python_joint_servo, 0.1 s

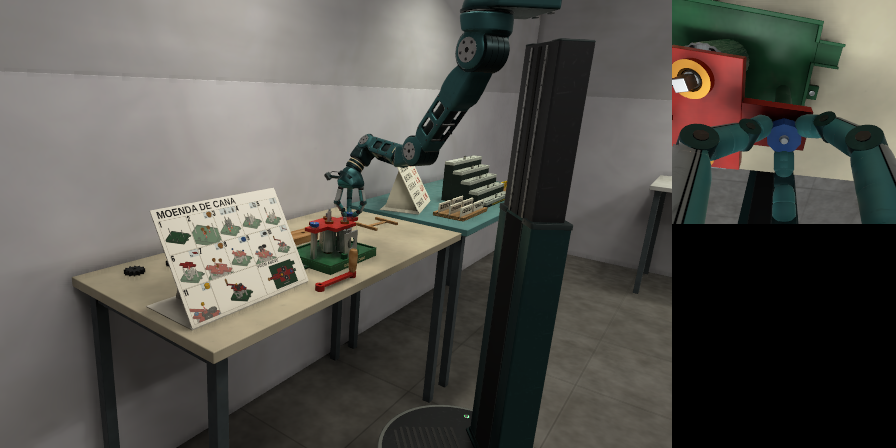R joints 61 30 64 39 -93 93, 365 -371 144, -1 0 -100, -88 -48 1, 23, tips 0 -20 152, 17 10 152, -16 10 151. Torso joints 838. Base. Camera 508 1330 576, -6 -96 -27, -100 5 4
arm.servo_j([1.062, 0.519, 1.115, 0.687, -1.618, 1.620])
arm.gripper.move(0.023)
arm.move_thumb(0.000, -0.020, 0.152)
arm.move_index(0.017, 0.010, 0.152)
arm.move_middle(-0.016, 0.010, 0.151)
torso.move(0.838)
base.move(0.000, 0.000, 0.000)

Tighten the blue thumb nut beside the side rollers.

arm.servo_j([1.040, 0.392, 1.330, 0.589, -1.352, 2.104])
arm.gripper.move(0.008)
arm.move_thumb(0.000, 0.000, 0.142)
arm.move_index(-0.006, -0.006, 0.137)
arm.move_middle(0.003, -0.002, 0.139)
